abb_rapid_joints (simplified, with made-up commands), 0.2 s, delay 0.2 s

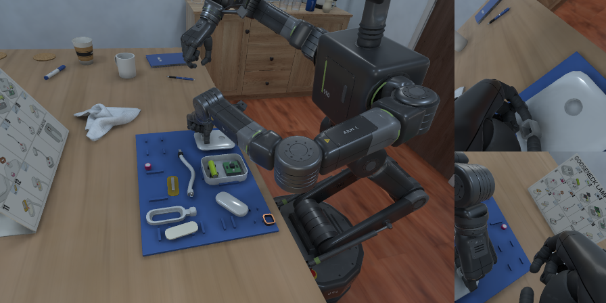R joints 122 56 -90 112 -87 69 -153, 498 -180 249, -1 1 -100, 85 53 0, 10, tips 18 29 106, 18 64 108, 6 44 74, -10 40 66, -22 39 59. L joints 86 14 -84 83 92 -56 -26, 490 -99 32, 0 -1 -100, 0 100 -1, 9, tips 18 -29 107, 18 -62 109, 6 -44 70, -10 -40 62, -21 -40 55. Torso joints 178. Base. Camera 679 696 626, -26 -74 -62, -96 27 8
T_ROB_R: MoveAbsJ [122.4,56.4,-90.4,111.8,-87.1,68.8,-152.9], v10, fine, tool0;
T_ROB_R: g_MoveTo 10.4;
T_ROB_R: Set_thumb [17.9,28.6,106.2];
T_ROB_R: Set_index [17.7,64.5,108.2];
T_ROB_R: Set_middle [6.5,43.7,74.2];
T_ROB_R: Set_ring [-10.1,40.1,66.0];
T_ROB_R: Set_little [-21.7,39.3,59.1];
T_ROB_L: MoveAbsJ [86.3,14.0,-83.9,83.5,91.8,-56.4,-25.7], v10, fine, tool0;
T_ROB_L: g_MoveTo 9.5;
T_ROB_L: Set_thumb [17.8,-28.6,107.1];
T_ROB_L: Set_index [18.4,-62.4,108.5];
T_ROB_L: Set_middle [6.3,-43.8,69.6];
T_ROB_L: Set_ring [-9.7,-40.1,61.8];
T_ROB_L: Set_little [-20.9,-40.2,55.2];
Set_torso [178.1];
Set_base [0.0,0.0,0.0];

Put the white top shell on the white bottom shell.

T_ROB_R: MoveAbsJ [122.3,56.4,-90.4,111.8,-87.2,68.7,-152.9], v10, fine, tool0;
T_ROB_R: Set_thumb [17.9,28.7,106.1];
T_ROB_R: Set_index [18.4,64.5,108.3];
T_ROB_R: Set_middle [6.5,43.9,73.7];
T_ROB_R: Set_ring [-10.1,40.2,66.2];
T_ROB_R: Set_little [-21.5,39.7,58.4];
T_ROB_L: MoveAbsJ [89.0,25.8,-81.1,91.5,97.6,-60.7,-29.2], v300, fine, tool0;
T_ROB_L: g_MoveTo 0.0;
T_ROB_L: Set_thumb [17.7,-36.5,103.5];
T_ROB_L: Set_index [20.1,-51.6,103.2];
T_ROB_L: Set_middle [6.3,-43.9,64.8];
T_ROB_L: Set_ring [-9.6,-41.0,57.4];
T_ROB_L: Set_little [-21.2,-41.0,52.2];
Set_base [0.0,-0.1,0.0];
